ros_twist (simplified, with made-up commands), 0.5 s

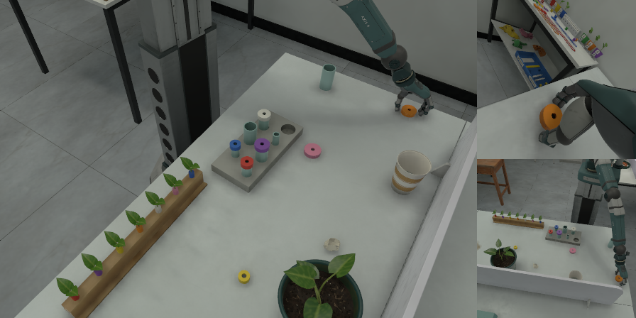R 637 388 15, -1 0 -100, 85 53 0, 61, tips 15 9 124, 24 85 125, 7 85 125. Base. Camera 918 -742 938, -45 46 -76, 72 70 0

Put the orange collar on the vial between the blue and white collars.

twist: {linear: {x: 0.000, y: 0.000, z: 0.000}, angular: {x: 0.00, y: 0.00, z: 0.00}}
gripper: {position: 0.043}
thumb: {thumb_x: 0.000, thumb_y: 0.013, thumb_z: 0.000}
index: {index_x: 0.000, index_y: -0.015, index_z: 0.000}
middle: {middle_x: 0.000, middle_y: -0.013, middle_z: 0.000}
cmd_vel: {linear: {x: 0.000, y: 0.000}, angular: {z: 0.000}}
